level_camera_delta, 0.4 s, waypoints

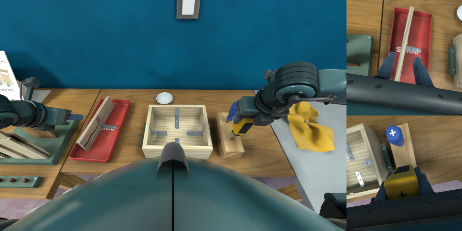R 236 372 269, 1 96 27, 100 0 -5, 42. L -361 392 303, 8 82 57, 99 2 -16, 39. Base. Head 0 52. Camera 1344, 0 79 62, 100 0 0

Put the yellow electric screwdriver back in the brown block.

R499518499500500500490 L500500500 B500500500
